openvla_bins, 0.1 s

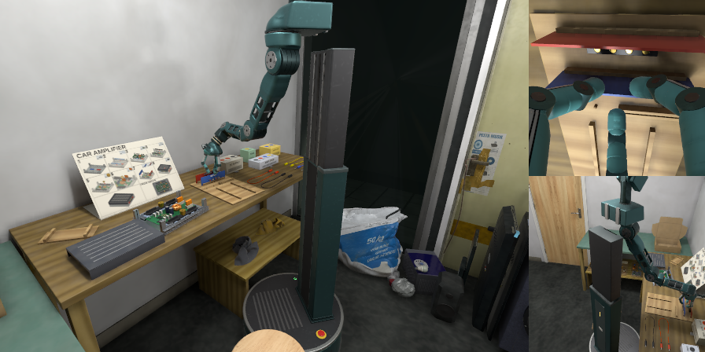R -285 -28 1517, -8 96 26, 95 0 31, 29, tips 0 -22 153, 20 11 153, -20 11 153. Base. Camera 1422, 0 -94 -35

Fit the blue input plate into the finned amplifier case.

127 131 130 128 128 128 50 128 128 128 128 128 128 128 128 128 128 128 128
